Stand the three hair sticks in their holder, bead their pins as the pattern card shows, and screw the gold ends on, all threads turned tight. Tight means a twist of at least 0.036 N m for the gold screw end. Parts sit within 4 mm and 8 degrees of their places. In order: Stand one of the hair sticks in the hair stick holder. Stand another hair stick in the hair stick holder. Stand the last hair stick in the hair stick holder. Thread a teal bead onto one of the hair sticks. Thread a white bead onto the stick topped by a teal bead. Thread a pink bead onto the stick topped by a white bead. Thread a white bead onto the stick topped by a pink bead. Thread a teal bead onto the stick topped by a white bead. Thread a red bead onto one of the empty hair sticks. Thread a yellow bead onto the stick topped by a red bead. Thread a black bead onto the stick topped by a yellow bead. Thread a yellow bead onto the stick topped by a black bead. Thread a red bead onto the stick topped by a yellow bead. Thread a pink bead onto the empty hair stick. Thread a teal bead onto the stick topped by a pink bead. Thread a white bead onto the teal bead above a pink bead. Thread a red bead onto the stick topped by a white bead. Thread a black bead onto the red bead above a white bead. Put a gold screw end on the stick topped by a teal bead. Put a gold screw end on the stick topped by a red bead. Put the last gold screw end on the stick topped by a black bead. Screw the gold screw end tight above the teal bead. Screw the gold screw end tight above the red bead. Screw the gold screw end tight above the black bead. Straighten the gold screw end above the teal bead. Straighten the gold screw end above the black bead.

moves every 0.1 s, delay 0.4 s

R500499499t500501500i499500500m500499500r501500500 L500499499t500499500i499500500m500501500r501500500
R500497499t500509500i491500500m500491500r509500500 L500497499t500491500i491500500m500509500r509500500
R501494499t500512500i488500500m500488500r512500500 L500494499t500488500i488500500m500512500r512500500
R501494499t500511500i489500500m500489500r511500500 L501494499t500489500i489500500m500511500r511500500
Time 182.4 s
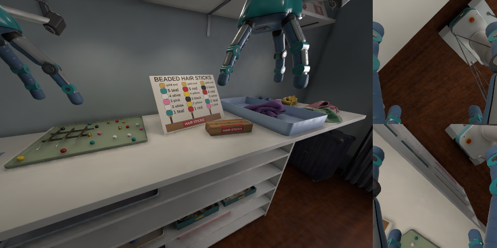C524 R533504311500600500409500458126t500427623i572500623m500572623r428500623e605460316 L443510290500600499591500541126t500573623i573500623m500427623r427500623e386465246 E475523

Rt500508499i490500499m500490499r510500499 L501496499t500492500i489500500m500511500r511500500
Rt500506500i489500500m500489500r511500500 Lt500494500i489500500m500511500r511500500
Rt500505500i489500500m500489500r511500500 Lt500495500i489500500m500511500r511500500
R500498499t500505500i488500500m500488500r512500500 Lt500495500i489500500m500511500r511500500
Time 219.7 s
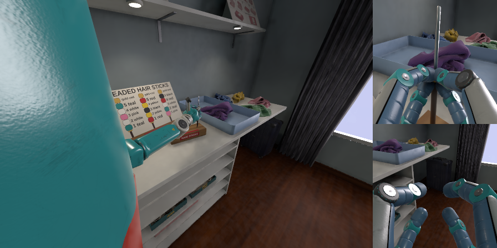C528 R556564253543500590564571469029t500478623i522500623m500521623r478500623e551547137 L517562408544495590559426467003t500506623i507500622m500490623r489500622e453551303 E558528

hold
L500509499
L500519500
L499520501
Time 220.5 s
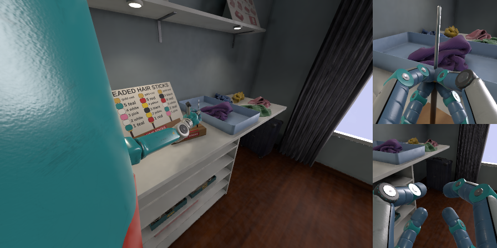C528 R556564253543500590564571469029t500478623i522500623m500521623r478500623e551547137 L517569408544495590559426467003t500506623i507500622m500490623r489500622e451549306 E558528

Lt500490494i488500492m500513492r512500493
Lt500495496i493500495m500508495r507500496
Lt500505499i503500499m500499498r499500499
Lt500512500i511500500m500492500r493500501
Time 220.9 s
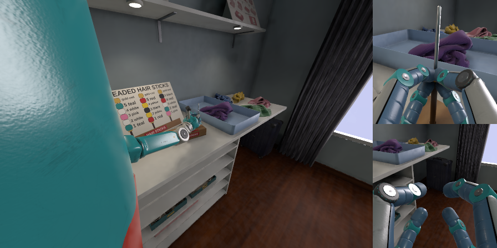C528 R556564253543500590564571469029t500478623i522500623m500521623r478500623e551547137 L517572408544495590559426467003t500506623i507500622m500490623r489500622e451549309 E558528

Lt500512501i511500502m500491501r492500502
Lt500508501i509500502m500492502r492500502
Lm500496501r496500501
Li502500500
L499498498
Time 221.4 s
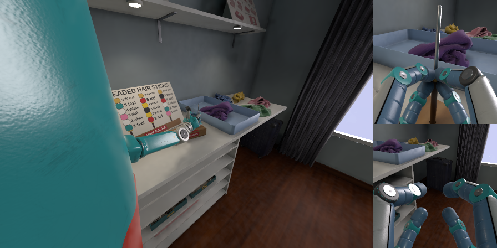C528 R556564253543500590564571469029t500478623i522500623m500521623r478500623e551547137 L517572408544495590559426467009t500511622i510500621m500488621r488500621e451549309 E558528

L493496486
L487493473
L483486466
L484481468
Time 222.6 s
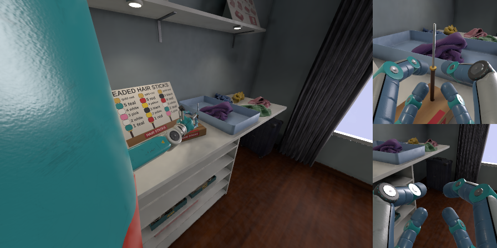C528 R556564253543500590564571469029t500478623i522500623m500521623r478500623e551546137 L510566394544496590559426467024t500519623i519500623m500481623r481500623e444553290 E558528

L521485501502511506500
L527482500503514508500
L532479497504518510500
L536475493506521512500
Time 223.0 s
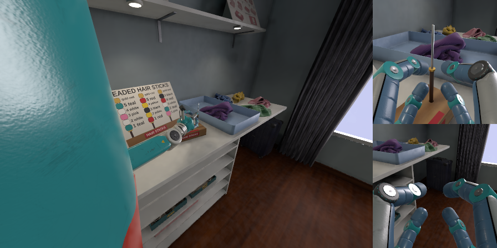C528 R556564253543500590564571469029t500478623i522500623m500521623r478500623e551547137 L511566394546495588559427465024t500519623i519500623m500481623r481500623e444553291 E558528

L538474489507523515500e492490532
L539475483509526517500e494488533
L537477476510528520500
L531479471512530522500e492481537
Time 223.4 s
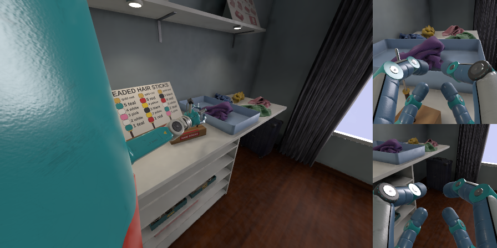C528 R556564253543500590564571469029t500478623i522500623m500521623r478500623e551547137 L523559393564498577558436450024t500519623i519500623m500481623r481500623e443551298 E558528

L523483468513530524500e492478538
L515488465514531526500e493476538
L506493464516531528500e494474537
L495497466516530529500e494471535
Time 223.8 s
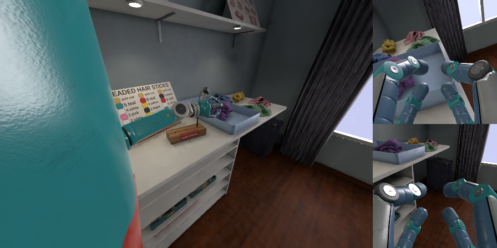C528 R556564253543500590564571469029t500478623i522500623m500521623r478500623e551547137 L540549385587509549548458423024t500519623i519500623m500481623r481500623e441546311 E558528

L484499469516529530500e495469533
L475501473516529531500e495468531
L467502479515527530500e496467528
L462500486514525530500e496468524
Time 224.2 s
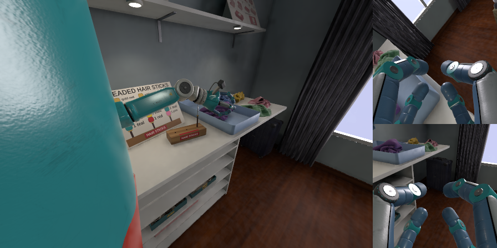C528 R556564253543500590564571469029t500478623i522500623m500521623r478500623e551547137 L547545370592538512517490402024t500519623i519500623m500481623r481500623e438537327 E558528

L458498491513522529500e497468521
L457495495511519527500e497470518
L458493498510517525500e497473515
L461491501509515523500e498476512
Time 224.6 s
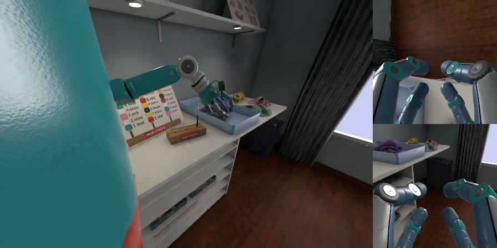C528 R556564253543500590564571469029t500478623i522500623m500521623r478500623e551547137 L537546358567574492474512404024t500519623i519500623m500481623r481500623e435523340 E558528

L466490502507512520500e499479509
L472490503505509517500e499481508
L478492502504506513500e498488505
L485494502503504508500
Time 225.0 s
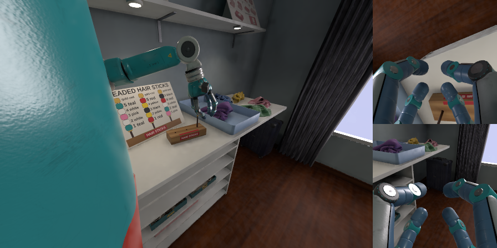C528 R556564253543500590564571469029t500478623i522500623m500521623r478500623e551547137 L518546355529595493442512419024t500519623i519500623m500481623r481500623e433510348 E558528

L492495501501502504500
hold
hold
hold
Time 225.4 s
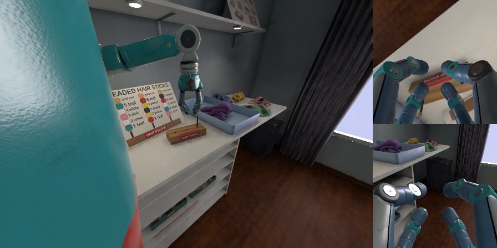C528 R556564253543500590564571469029t500478623i522500623m500521623r478500623e551547137 L505543357504600499429502430024t500519623i519500623m500481623r481500623e432503351 E558528

B497500501
B490500503
B481500505
B472500508
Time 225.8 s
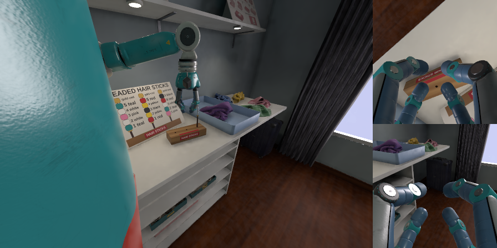C528 R556564253543500590564571469029t500478623i522500623m500521623r478500623e551547137 L503542357500600500428500431024t500519623i519500623m500481623r481500623e432501351 E558528

B464500511
B457500513
B450500515
B443500518
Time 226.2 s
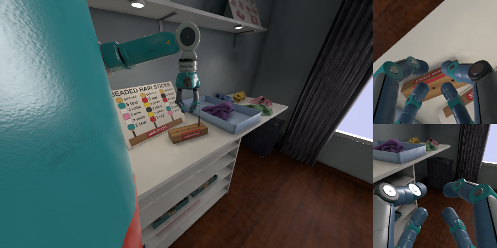C528 R556564253543500590564571469029t500478623i522500623m500521623r478500623e550546137 L503542357500600499428499431024t500519623i519500623m500481623r481500623e431501351 E558528

B438500519
B435501520
L499499500 B431500523
B429500527
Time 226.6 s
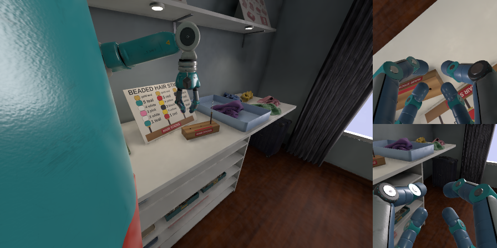C528 R556564253543500590564571469029t500478623i522500623m500521623r478500623e550546137 L503542357500600500428500431024t500519623i519500623m500481623r481500623e431501351 E558528

B430500526
B430500528
B431500529
B433499529
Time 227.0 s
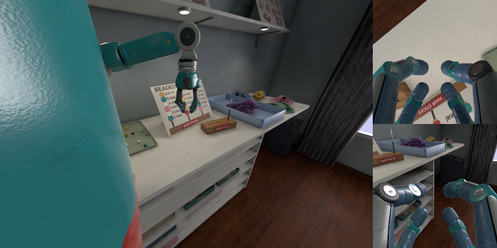C528 R556564253543500590564571469029t500478623i522500623m500521623r478500623e550546137 L503542357500600500428500431024t500519623i519500623m500481623r481500623e431501351 E558528

B438499529
B443499527
B449499525
B456499523
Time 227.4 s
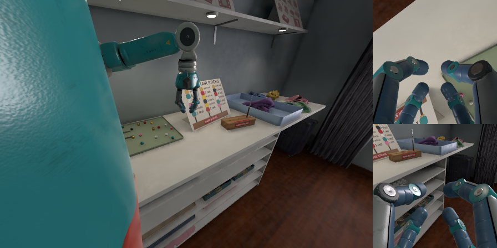C528 R556564253543500590564571469029t500478623i522500623m500521623r478500623e551547137 L503542357500600500428500431024t500519623i519500623m500481623r481500623e432502351 E558528

B463499521
B471499519
L501499500 B480499516
B489499511
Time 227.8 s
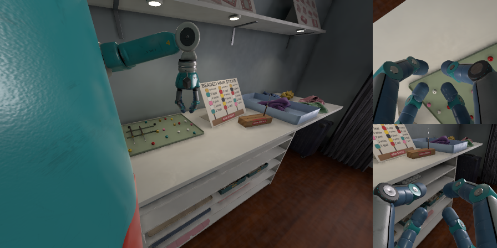C528 R556564253543500590564570469029t500478623i522500623m500521623r478500623e551547137 L503542357500600500428500431024t500519623i519500623m500481623r481500623e432502351 E558528

L503500501
hold
hold
hold
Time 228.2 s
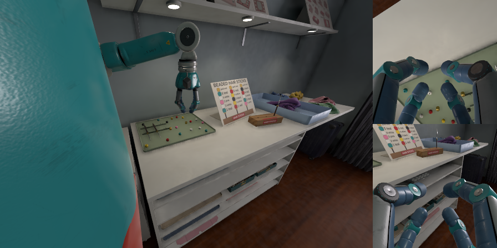C528 R556564254543500590564570469029t500478623i522500623m500521623r478500623e552547138 L503541357500600500428500431024t500519623i519500623m500481623r481500623e433502352 E558528

hold
hold
hold
L489499512500496500500e488485501 B500500500
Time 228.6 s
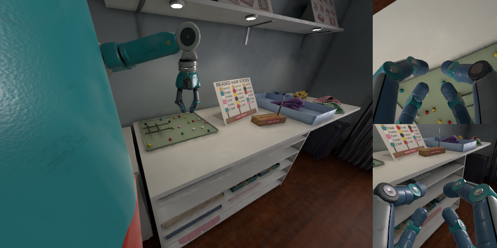C528 R556564253543500590564571469029t500478623i522500623m500521623r478500623e551546137 L503542357500600500428500431024t500519623i519500623m500481623r481500623e432502351 E558528

L477498523500492500500e477476500
L469498531500490500500
L467499535500489500500
L467499536500489500500
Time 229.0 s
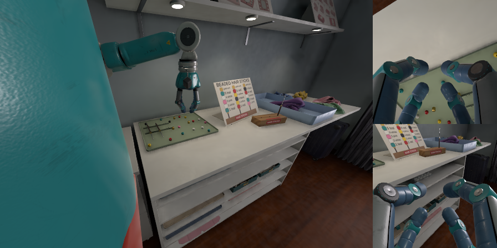C528 R556564253543500590564571469029t500478623i522500623m500521623r478500623e551546137 L503542357500600500428500431024t500519623i519500623m500481623r481500623e432502351 E558528

L467499536500489500500
L466499536501489500500e484493493
L466499536501489500500e489495495
L467499536500488500500e492497496
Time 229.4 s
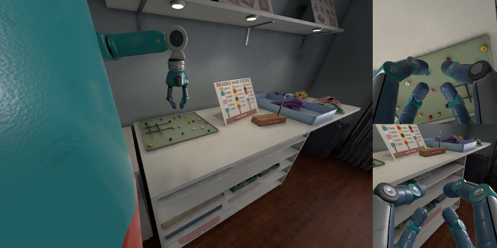C528 R556564253543500590564571469029t500478623i522500623m500521623r478500623e551547137 L491542369500600499438500421024t500519623i519500623m500481623r481500623e422492350 E558528

L468498535500488500500
L470498532501490501500
L474498527501492501500
L484499516500495500500
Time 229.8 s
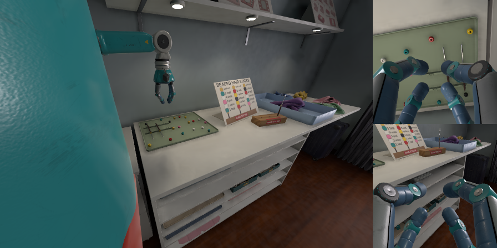C528 R556564253543500590564571469029t500478623i522500623m500521623r478500623e551547137 L477542385500600500452500412024t500519623i519500623m500481623r481500623e415489348 E558528

L495499505500498500500
hold
hold
L500513503
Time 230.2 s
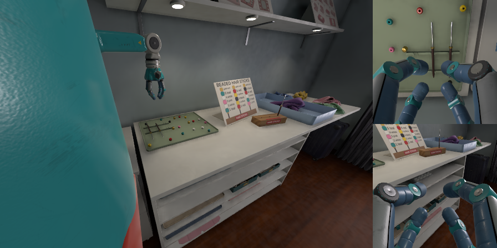C528 R556564253543500590564571469029t500478623i522500623m500521623r478500623e551547137 L464542399500600500466500406024t500519623i519500623m500481623r481500623e414487347 E558528

L499528506
L499538508
L499541509e512526500
L499544510
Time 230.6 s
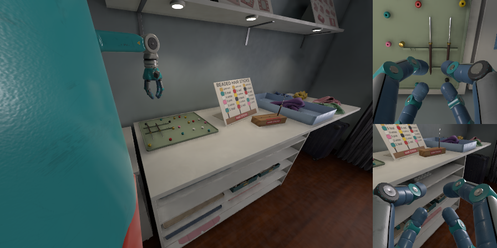C528 R556564253543500590564571469029t500478623i522500623m500521623r478500623e551547137 L463542401500600500468500405024t500519623i519500623m500481623r481500623e414487348 E558528

L499544510501501500500
L499543510
L498542509
L498539508
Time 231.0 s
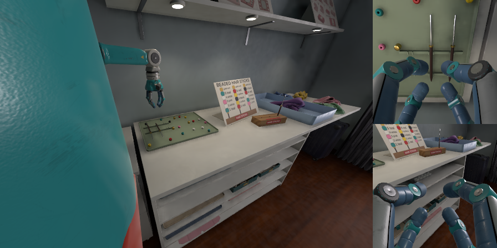C528 R556564253543500590564571469029t500478623i522500623m500521623r478500623e551547137 L463557404500600500468500405024t500519623i519500623m500481623r481500623e418495348 E558528

L499532506
L500518503
L499505501
hold
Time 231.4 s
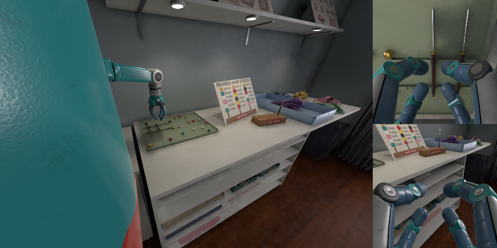C528 R556564253543500590564571469029t500478623i522500623m500521623r478500623e551547137 L462576408500600500467500406024t500519623i519500623m500481623r481500623e426505348 E558528

hold
L501511499500501500500
L501524499
L501526499
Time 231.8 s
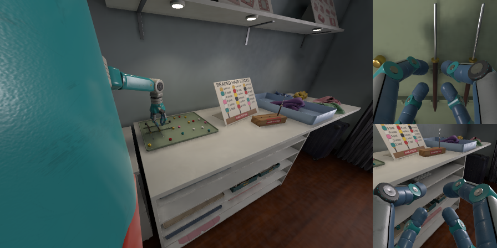C528 R556564253543500590564571469029t500478623i522500623m500521623r478500623e551547137 L462585410500600500467500406024t500519623i519500623m500481623r481500623e432509348 E558528

L501519500500500499500e514501503
L499511500e508495505
hold
hold
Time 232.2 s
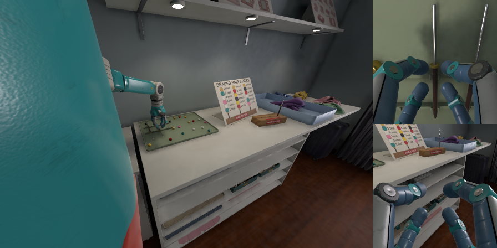C528 R556564253543500590564571469029t500478623i522500623m500521623r478500623e551547137 L462590410500600500466500406024t500519623i519500623m500481623r481500623e435511348 E558528

hold
Lt500498500i498500500m500503500r503500500
Lt500495500i495500500m500505500r505500500
Lm500505500r505500500
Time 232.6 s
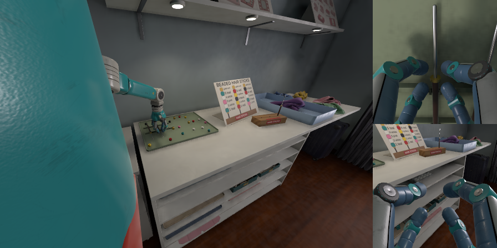C528 R556564253543500590564571469029t500478623i522500623m500521623r478500623e551547137 L462596410500600500466500406024t500519623i519500623m500481623r481500623e438511349 E558528

Lt500495500i495500500m500505500r506500500
Lt500495500i495500500m500505500r506500500
Lt500495500i495500500m500506500r506500500
Lt500495500i495500500m500501499r501500499
Lt500495500i495500500m500500499
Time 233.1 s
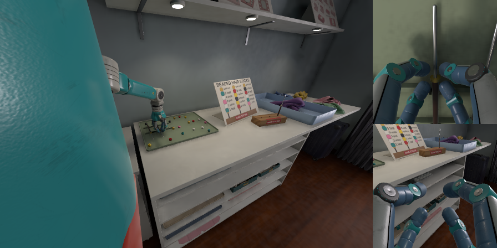C528 R556564253543500590564571469029t500478623i522500623m500521623r478500623e551547137 L462596410500600500466500406017t500515623i516500623m500484623r484500624e438511349 E558528

Lt500499500i494500500
Lt500501499i494500499
Lt500495497i494500496m500508497r508500497
Lt500493496i492500494m500510495r510500495
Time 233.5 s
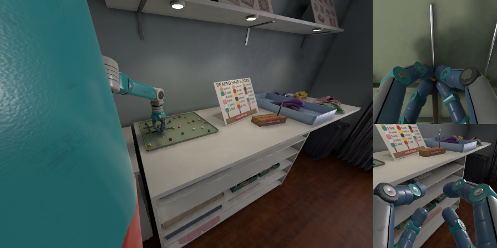C528 R556564253543500590564571469029t500478623i522500623m500521623r478500623e551547137 L462596410500600500466500406008t500509623i510500623m500487624r488500624e438511349 E558528

hold
L500497499t500494497i490500493m500508496r510500495
L500495499t500493497i488500493m500509496r510500495
L500483500t500492496m500511494r512500494
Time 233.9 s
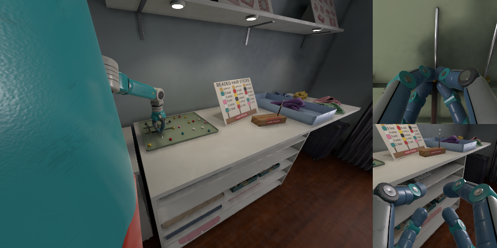C528 R556564253543500590564571469029t500478623i522500623m500521623r478500623e551547137 L462596410501600500466500406006t500508623i506500624m500488623r488500623e438511349 E558528

L500469500t500491495i487500492m500512493r513500493
L499457500500498500500
L500451499500496500500
L502447499500495500500
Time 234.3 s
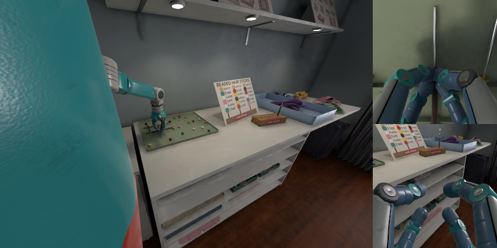C528 R556564253543500590564571469029t500478623i522500623m500521623r478500623e551547137 L462595409500600500466500406003t500506622i507500623m500490622r490500623e437511349 E558528

L504447497499494500500
L514452492499493500500
L526461486500492500500
L537470482500492500500
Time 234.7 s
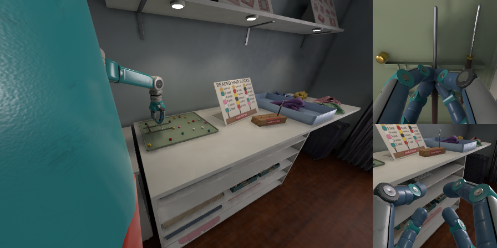C528 R556564253543500590564571469029t500478623i522500623m500521623r478500623e551547137 L462579410500600500469501405003t500506623i507500623m500490622r490500623e428501350 E558528

L543479479500493500500e511501504
L545483478500494500500
L545484477500494500500
L545484477499493500500
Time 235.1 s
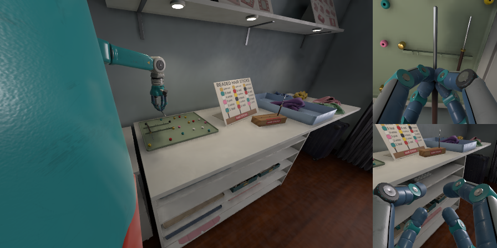C528 R556564253543500590564571469029t500478623i522500623m500521623r478500623e551547137 L469559406500600500478500402003t500506623i507500623m500490622r490500623e424490352 E558528

L545485477499493499500
L545485477500493499500
L545485477500494500500
L542485479500494500500
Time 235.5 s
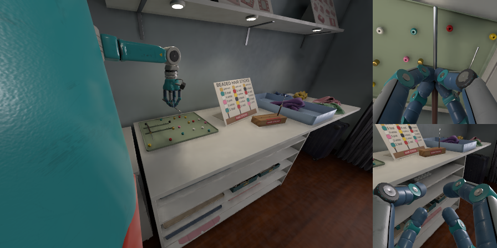C528 R556564253543500590564571469029t500478623i522500623m500521623r478500623e551547137 L488552397500600500488500401003t500506623i507500623m500490622r490500623e430491354 E558528

L538486481500495500500
L524490488500497499500e520506501
hold
hold
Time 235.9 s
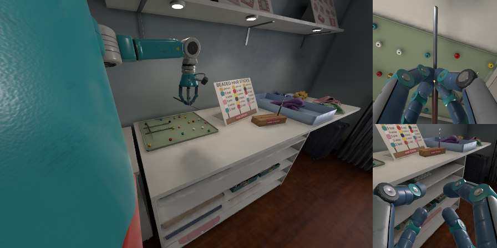C528 R556564253543500590564571469029t500478623i522500623m500521623r478500623e551547137 L507546387500600500498500400003t500506623i507500623m500490622r490500623e442493356 E558528

L499499500500500500500
hold
B504500499
B511500498
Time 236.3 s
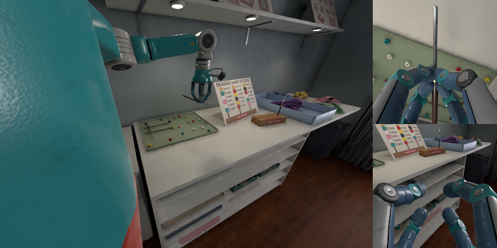C528 R556564253543500590564571469029t500478623i522500623m500521623r478500623e551547137 L518542382500600500503500400003t500506623i507500623m500490622r490500623e450495357 E558528

B520500496
B530500493
B538500490
B546499488
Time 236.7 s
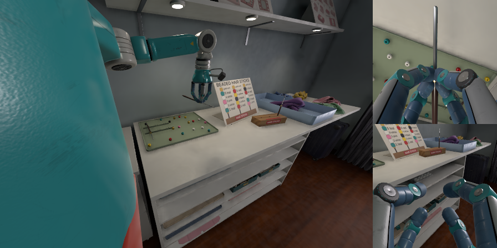C528 R556564254543500590564571469029t500478623i522500623m500521623r478500623e551547137 L518542382500600500503500400003t500506623i507500623m500490622r490500623e451495357 E558528

B553499488
B559499489
B565499489
L500499500 B567498488
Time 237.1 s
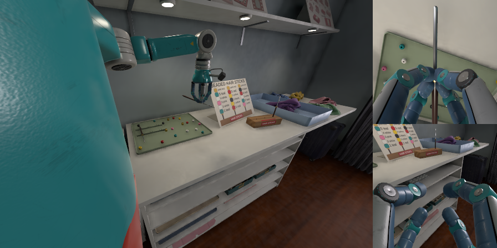C528 R556564253543500590564571469029t500478623i522500623m500521623r478500623e551547137 L518542382500600500503500400003t500506623i507500623m500490622r490500623e450495357 E558528

B569498488
B570498491
B570498492
B568497492
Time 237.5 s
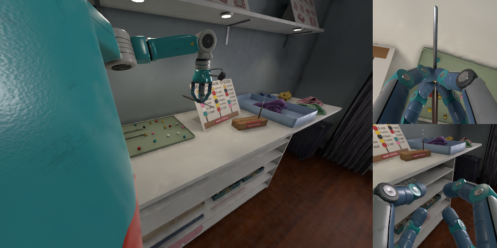C528 R556564253543500590564571469029t500478623i522500623m500521623r478500623e551547137 L518542382500600500503500400003t500506623i507500623m500490622r490500623e450495357 E558528

B563497493
B558497497
B552497500
B545497503
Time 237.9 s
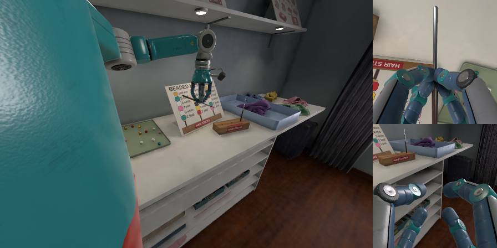C528 R556564253543500590564571469029t500478623i522500623m500521623r478500623e551547137 L518542382500600500503500400003t500506623i507500623m500490622r490500623e450495357 E558528

B537497506
B528497508
B518496511
B509496511
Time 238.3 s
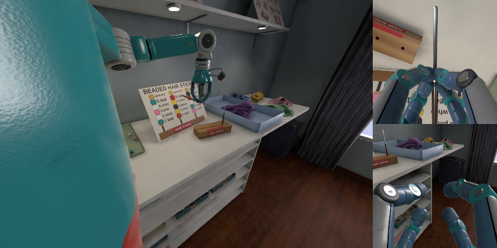C528 R556564253543500590564571469029t500478623i522500623m500521623r478500623e551546137 L518542382500600500503500400003t500506623i507500623m500490622r490500623e449495357 E558528

hold
hold
hold
hold
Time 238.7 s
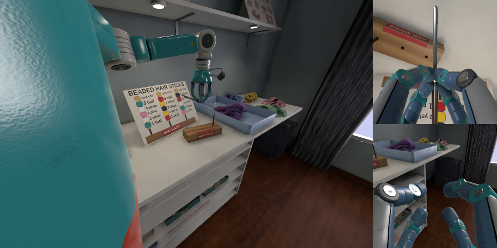C528 R556564253543500590564571469029t500478623i522500623m500521623r478500623e551546137 L518542382500600500503500400003t500506623i507500623m500490622r490500623e449495356 E558528

hold
hold
hold
L512507494498501492500 B500500500
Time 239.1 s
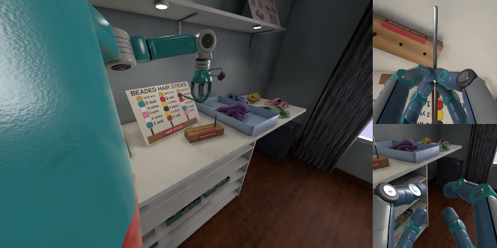C528 R556564253543500590564571469029t500478623i522500623m500521623r478500623e551547137 L518542382500600500503500400003t500506623i507500623m500490622r490500623e450495357 E558528

L526515488495501484500
L535518484494501478500
L539516483493499474500
L538513482493498473500i486500491m500513492r514500492
